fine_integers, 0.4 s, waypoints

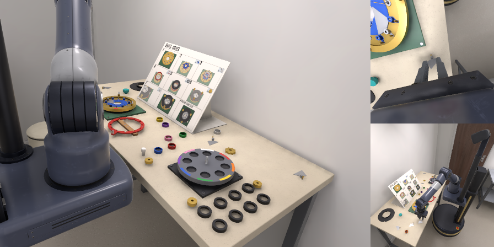R 267 557 46, 0 -1 -100, -100 -5 1, 22. Base. Camera -108 -571 468, 59 68 -43, 78 -62 9
26664,55698,4605,22754,-21538,24,2242,0,0,0

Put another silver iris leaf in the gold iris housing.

26691,55719,1455,22805,-21597,46,2242,9,4,-3
